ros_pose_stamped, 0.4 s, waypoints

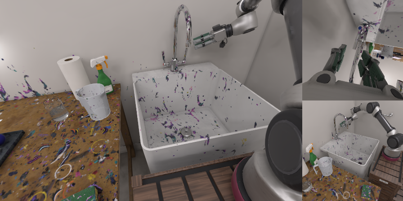R 975 -197 1022, 40 84 -37, -90 43 0, 46. Camera 194 190 1257, 79 -9 -61, -17 -98 -8
pose: {position: {x: 0.9747, y: -0.1973, z: 1.0221}, orientation: {x: -0.442, y: 0.698, z: 0.303, w: 0.475}}
gripper: {position: 0.0463}

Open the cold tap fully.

pose: {position: {x: 0.9813, y: -0.1479, z: 1.0032}, orientation: {x: -0.442, y: 0.698, z: 0.303, w: 0.474}}
